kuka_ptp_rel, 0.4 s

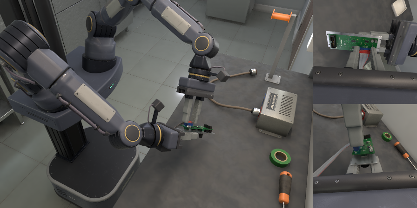R joints 13 40 1 92 73 39 25, 627 -151 974, 57 70 -43, 82 -41 41, 20. L joints -30 59 -18 56 36 59 151, 611 -123 1009, 9 -62 -78, -57 -67 47, 24. Torso joints 505. Camera 761 -645 1576, -33 65 -69, 89 45 0

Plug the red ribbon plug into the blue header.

R: GRIP(0.0)
L: PTP_REL {A1 0.02, A2 -0.13, A3 -0.08, A4 -0.20, A5 -0.05, A6 0.32, A7 0.12}
L: GRIP(0.2)
